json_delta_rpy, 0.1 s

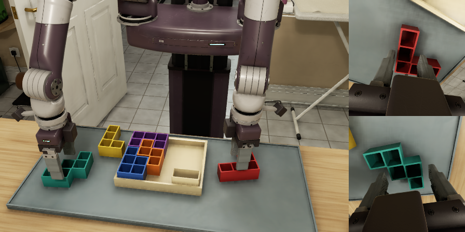R 517 -282 73, -1 0 -100, 100 8 -1, 78. L 441 152 75, 0 -2 -100, -97 -25 0, 44. Base. Camera 1099 91 650, -81 -13 -57, -15 99 -1

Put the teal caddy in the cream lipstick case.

{}
